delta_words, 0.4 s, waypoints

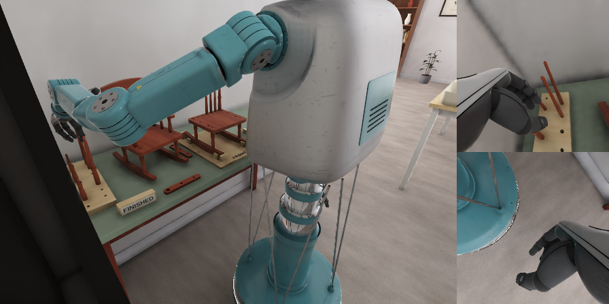R 452 802 900, 50 75 -44, -56 67 50, 24, tips 15 19 124, 16 74 126, 6 43 74. L -514 362 745, 9 96 26, 95 -1 -30, 24, tips 16 -27 125, 24 -66 126, 7 -66 125. Base. Camera 1260, 0 49 87, 100 0 0

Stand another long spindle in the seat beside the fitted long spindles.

R right 0 open 1t500500501i500500500m500500501 L left 29 down 55 away 20 tipaway 1 ccw 1 close 1t500500500m500499500 B500500500
